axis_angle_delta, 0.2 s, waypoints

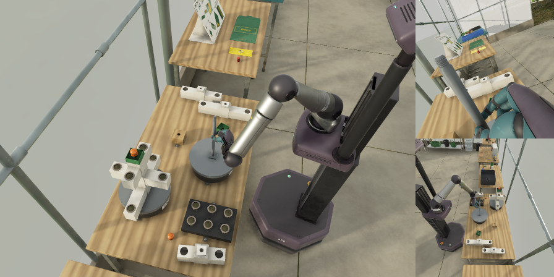R 504 215 267, 81 -22 -54, -26 -97 1, 4, tips 15 34 124, 16 60 125, 7 45 63, -10 43 56, -22 42 51. Base. Camera 183 1060 1359, 24 -58 -78, -91 -41 2

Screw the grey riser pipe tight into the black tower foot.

position: 0.0 0.0 -0.3; rotation: 0.56 -0.23 0.80 0.6; gripper: 0.0; thumb: 0.1 0.9 -0.3; index: 0.2 -0.9 -0.3; ring: 0.0 0.0 0.0; little: 0.0 0.0 0.0
base: -0.1 0.0 0.0
